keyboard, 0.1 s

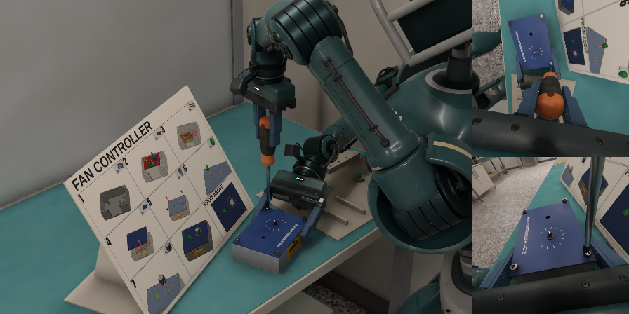R 70 903 1304, -46 39 -80, -87 0 50, 100. L 47 720 1350, 0 100 -2, -59 2 80, 33. Base. Camera 1783, -1 49 87, 100 2 0

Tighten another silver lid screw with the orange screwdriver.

R> x10 L> f1 x33
